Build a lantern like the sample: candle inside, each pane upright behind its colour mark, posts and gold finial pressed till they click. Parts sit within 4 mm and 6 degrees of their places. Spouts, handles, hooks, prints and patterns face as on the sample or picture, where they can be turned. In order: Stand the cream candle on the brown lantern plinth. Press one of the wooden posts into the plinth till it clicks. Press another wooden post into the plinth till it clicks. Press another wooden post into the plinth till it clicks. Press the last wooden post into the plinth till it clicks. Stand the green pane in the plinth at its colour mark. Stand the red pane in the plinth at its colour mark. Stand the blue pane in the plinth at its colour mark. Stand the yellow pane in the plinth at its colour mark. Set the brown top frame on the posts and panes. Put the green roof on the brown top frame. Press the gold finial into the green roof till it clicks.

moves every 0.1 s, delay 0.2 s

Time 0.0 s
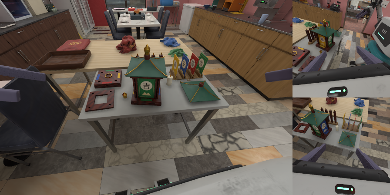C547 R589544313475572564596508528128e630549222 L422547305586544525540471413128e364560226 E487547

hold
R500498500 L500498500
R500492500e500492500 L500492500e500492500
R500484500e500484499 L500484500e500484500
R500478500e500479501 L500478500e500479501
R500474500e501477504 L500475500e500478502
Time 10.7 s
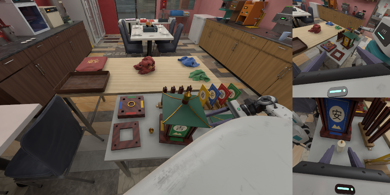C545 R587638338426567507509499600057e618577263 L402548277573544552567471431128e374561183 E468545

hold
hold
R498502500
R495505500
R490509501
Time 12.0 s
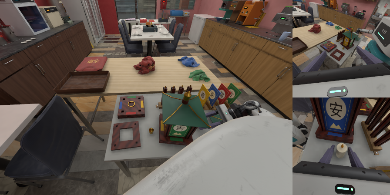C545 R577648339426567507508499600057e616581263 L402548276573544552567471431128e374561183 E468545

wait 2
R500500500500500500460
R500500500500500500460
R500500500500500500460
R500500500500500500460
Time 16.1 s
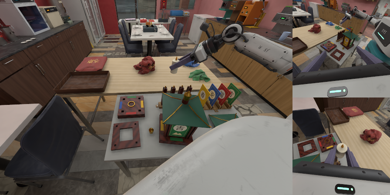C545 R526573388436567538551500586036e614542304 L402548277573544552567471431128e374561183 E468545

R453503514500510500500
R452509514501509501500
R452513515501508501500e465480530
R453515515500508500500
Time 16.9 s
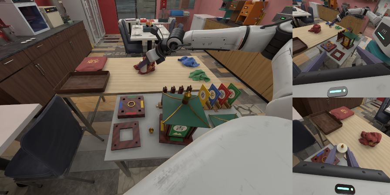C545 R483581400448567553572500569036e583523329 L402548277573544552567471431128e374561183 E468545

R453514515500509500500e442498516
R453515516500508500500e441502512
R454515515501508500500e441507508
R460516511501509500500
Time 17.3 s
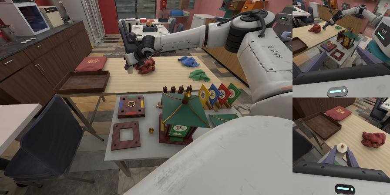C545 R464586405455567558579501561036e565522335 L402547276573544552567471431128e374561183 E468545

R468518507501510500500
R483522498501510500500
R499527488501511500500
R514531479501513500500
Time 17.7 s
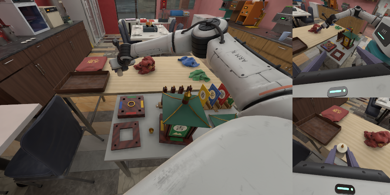C545 R447595408464567565588500548036e538527337 L402548276573544552567471431128e374561183 E468545

R523533472500514500500
R526534470500514500500e500509501
R526535470500514500500e495510500
R525534470499514500500
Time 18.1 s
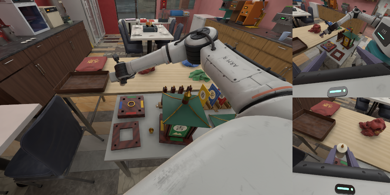C545 R454608398476566571595500532036e537531337 L402547276573544552567471431128e374561183 E468545

R523532472499513500500
R518528478500510500500
R512522485500507499500
R507514492
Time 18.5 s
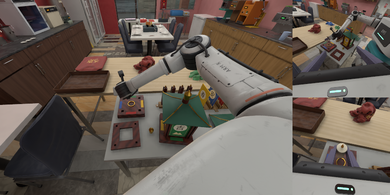C545 R465623384491566574599501511036e535538338 L402547276573544552567471431128e374561183 E468545

R503508497499501500500
R501504499
hold
hold
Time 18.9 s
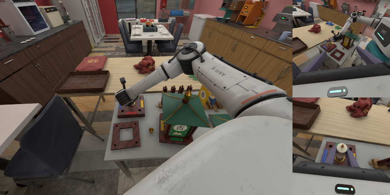C545 R467628382494567574600500508036e534541337 L402547277573544552567471431128e374561183 E468545

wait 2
R500504500
R500508499501500500500
R500513499
R500517499
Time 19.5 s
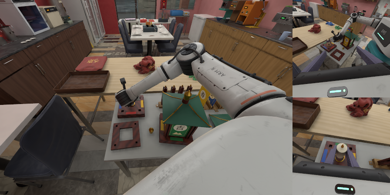C545 R467629382494567574600500508036e533542337 L402547276573544552567471431128e374561183 E468545

R500516499
R500513499e494506498
R500509499
R500506500
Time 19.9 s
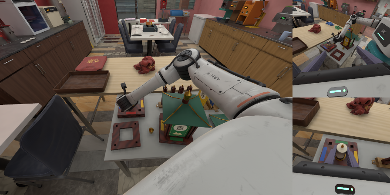C545 R467637382494566575600500508036e531547336 L402547276573544552567471431128e374561183 E468545

hold
hold
hold
R500499500500500500520
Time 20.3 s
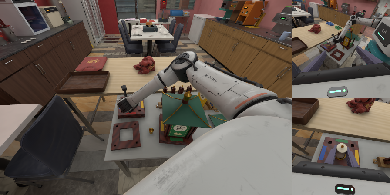C545 R467638382494566575600500508036e531548336 L402548276573544552567471431128e374561183 E468545

hold
R500500500
hold
hold
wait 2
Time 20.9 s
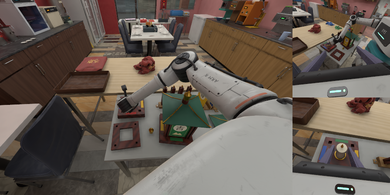C545 R467638382494566575600500508056e531548336 L402548276573544552567471431128e374561183 E468545

hold
R500498497500500500484
R500495494
R501489489
R502485484
R505480483499498499500
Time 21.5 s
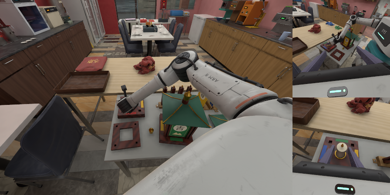C545 R467637380494566575600500508056e531547336 L402548276573544552567471431128e374561183 E468545

R508476485498496499500
R513473490496492499500e527474504
R517471495495488498500e538469503
R521470498493486497500
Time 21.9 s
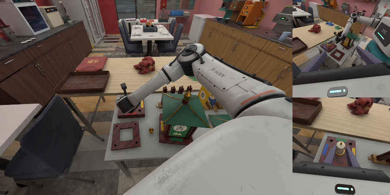C545 R469629373492568573599500511040e536541338 L402548277573544552567471431128e374561183 E468545

R523470500493485497500
R525471502493485498500e561486491
R528473504494486498500e563493486
R533477506495487498500e560503482
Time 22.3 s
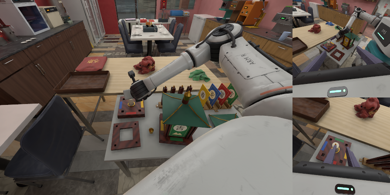C545 R480613372478575562594498535040e564527337 L402547276573543552566471431128e374561183 E468545

R538481508497488498500
R544484510499490498500
R546486511499491499500
R547487512499491499500e547519466
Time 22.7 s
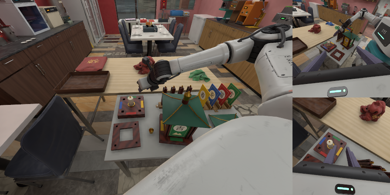C545 R493605374470579553586499550040e584529330 L402548277573543552566471431128e374561183 E468545

R548488513500491499500
R548488512500491499500
R547488511500490499500
R544491509500488499500
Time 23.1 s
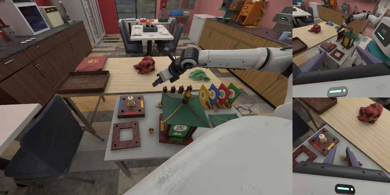C545 R516597380463580547577499563040e609537311 L402547276573544552567471431128e374561183 E468545

R542495506500487499500
R539499504500485499500
R537502502500483500500
R536503500500483500500
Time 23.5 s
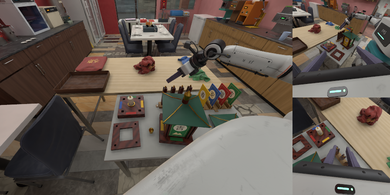C545 R536594384455580539564499576040e617544300 L402547276573544552567471431128e374561183 E468545

R535503499501482500500
R535504499501482500500
R535504499500482501500
R534505499500482501500
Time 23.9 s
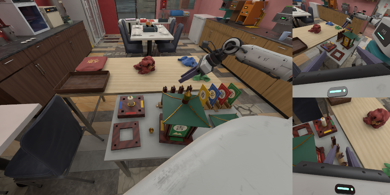C545 R552595384445580526542499591040e618545297 L402547277573544552567471431128e374561183 E468545

R532507500501482502500
R530510501501482503500
R527512503500483504500
R521513504500486505500
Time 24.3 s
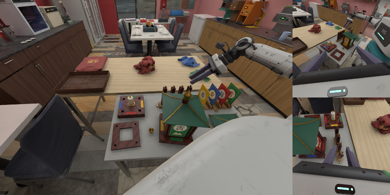C545 R567597383437577510516500599040e615542303 L402547277573544552567471431128e374561183 E468545

R513514504501489504500
R505514503501493503500
R499513502500496501500
R496510500
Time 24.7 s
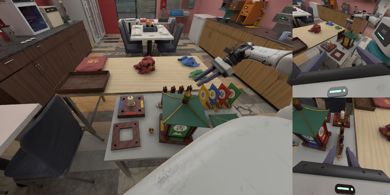C545 R575603385431573497495500600040e605539316 L402547276573544552567471431128e374561183 E468545

R496506500500500500500
hold
hold
hold
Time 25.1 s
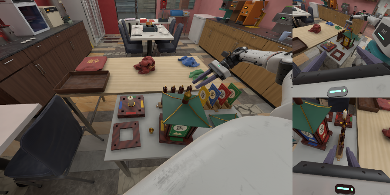C545 R573607385431572495493500600040e603540317 L402547276573544552567471431128e374561183 E468545

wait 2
R498502500
R495505499
R490510499
R486515499
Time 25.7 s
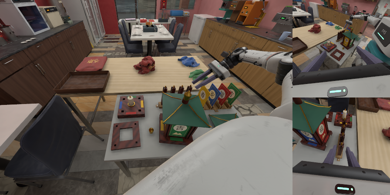C545 R573608385431572495493500600040e604540317 L402547277573544552567471431128e374561183 E468545

R484517499
R485516499
R488512500
R492507500
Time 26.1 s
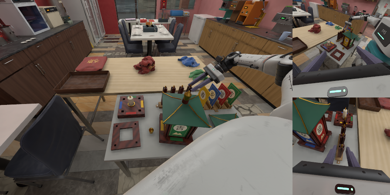C545 R566614384431572495493500600040e603541317 L402547276573544552567471431128e374561183 E468545

R497503500
hold
R500500500
hold
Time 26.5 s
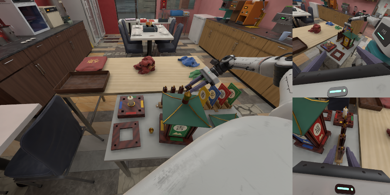C545 R564617384431572495493500600040e603541318 L402547277573544552567471431128e374561183 E468545

R500500500500500500460
hold
hold
hold
hold
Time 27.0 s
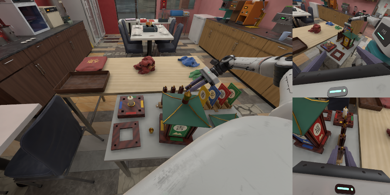C545 R563617384431572495493500600023e603541318 L402547277573544552567471431128e374561183 E468545

hold
R500497500
R500492500
R500483499
R500476496
R499472488
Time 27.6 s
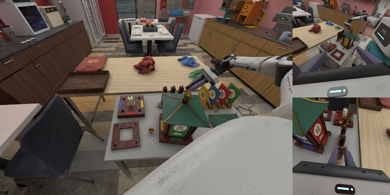C545 R564614384431572495493500600023e604540316 L402547276573544552567471431128e374561183 E468545

R496470480
R491471474
R484474472
R472480479
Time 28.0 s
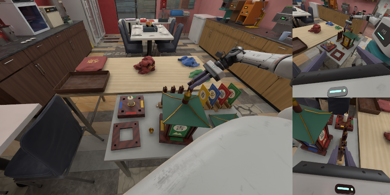C545 R562602378431572496494500600023e614541305 L402547276573544552567471431128e374561183 E468545

R461484488
R453487495
R449489499
R448490501
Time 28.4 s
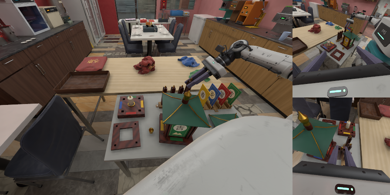C545 R549593370431572495493500600023e616542302 L402547277573544552567471431128e374561183 E468545

R448490501
R448490501
R448491501
R448494500
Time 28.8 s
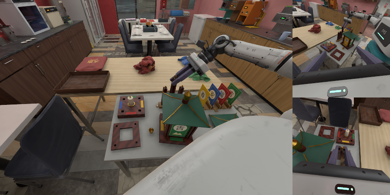C545 R528590370431572495493500600023e612539308 L402547277573544552567471431128e374561183 E468545

R448497499
R448502498e475489522
R449507497
R449510495
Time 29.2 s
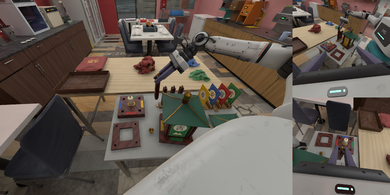C545 R502587370431572495493500600023e599534321 L402547277573544552567471431128e374561183 E468545

R449513493
R450513492
R450513492
R451513491e463497516
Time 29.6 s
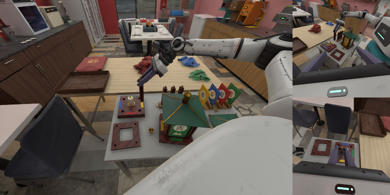C545 R478592367431572495493501600023e585532330 L402547277573544552567471431128e374561183 E468545

R453514491e461496514
R461515493
R470516495
R482517497
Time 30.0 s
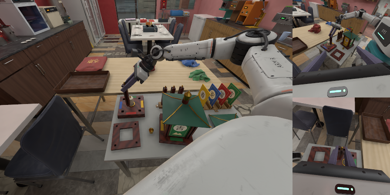C545 R459598363431572495493501600023e572531335 L402547277573544552567471431128e374561183 E468545

R492515499501499500500
R498511500
R500506500500500500500
hold
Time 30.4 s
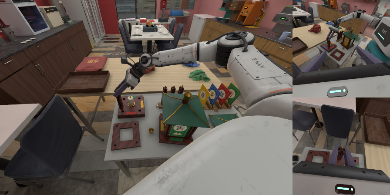C545 R450605361431572495492500600023e563534338 L402547276573544552567471431128e374561183 E468545

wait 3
R500500500
hold
hold
R500502500
R501505499
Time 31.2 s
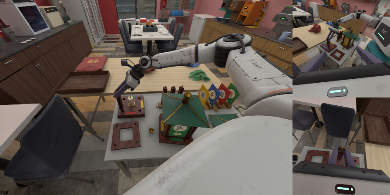C545 R450607361431572495492500600023e563535338 L402547276573544552567471431128e374561183 E468545

R501509499
R501512500
R500513500
R500513500
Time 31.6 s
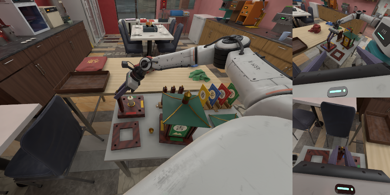C545 R450610361431572495492500600023e563536338 L402547277573544552567471431128e374561183 E468545

R500514500
R500513500
R500516500500500500500
R500518500
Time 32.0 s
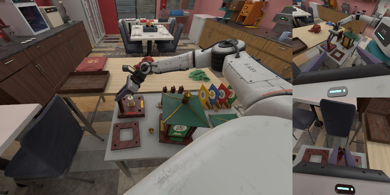C545 R450614362430572495493500600023e561539339 L402547277573544552567471431128e374561184 E468545

R501518500
hold
hold
hold
R501513500
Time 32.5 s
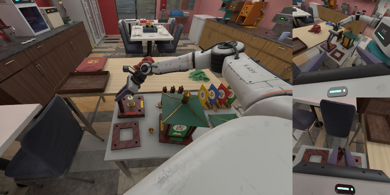C545 R450614362430571495493500600023e562540339 L402547277573544553567471431128e374561184 E468545

R501508500
R500503500
R500499500
R500498500
hold
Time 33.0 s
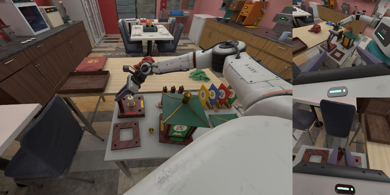C545 R450614361430571495493500600023e563540338 L402547276573544552567471431128e374561183 E468545

hold
R500499500500500499517
hold
R500500500
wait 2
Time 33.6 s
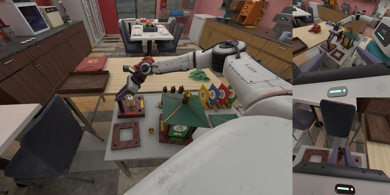C545 R450613361430571495493500600036e563540338 L402547276573544552567471431128e374561183 E468545

R501501500
hold
hold
R503498500
R506494500
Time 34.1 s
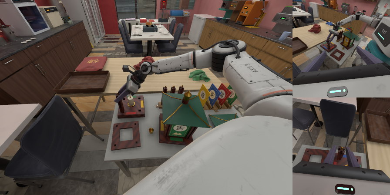C545 R450614361430572495493500600040e562539338 L402547277573544552567471431128e374561183 E468545

R511489501
R516485501
R523481501500500499500e521486494
R530478503500501499500
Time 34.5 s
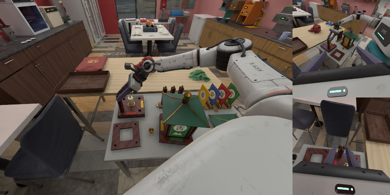C545 R455609362430572495493500600040e567537337 L402547276573544552567471431128e374561183 E468545

R538479503500502498500
R543480504500503497500
R546481505499503496500
R548482505499503495500
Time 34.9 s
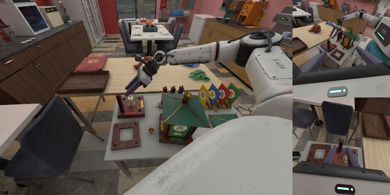C545 R471599363432574498496499600040e582532331 L402547276573544552567471431128e374561183 E468545

R549483505500504496500
R550484505500504496500
R551487505
R551490505500501498500
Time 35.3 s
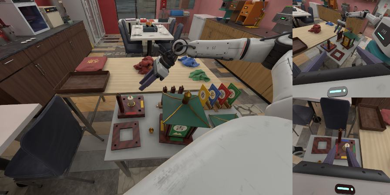C545 R490592365436577501501500600040e594531325 L402547276573543552566471431128e374561183 E468545

R551493505
R551495506
R551498507499500501500
R550502508499500503500
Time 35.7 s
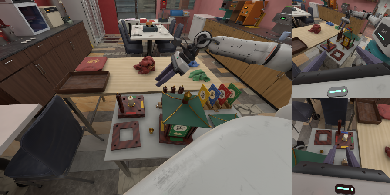C545 R516588368438578503503499600040e609537311 L402547277573543552567471431128e374561183 E468545

R548507510500500505500
R547511511500500507500
R546514513500500508500
R545516514500499508500
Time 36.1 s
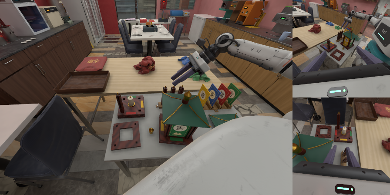C545 R538590372432573502503500600040e615542302 L402547277573544552567471431128e374561183 E468545

R542519516500497507500
R538521517500496506500
R530521517500496504500
R521521516501495503500
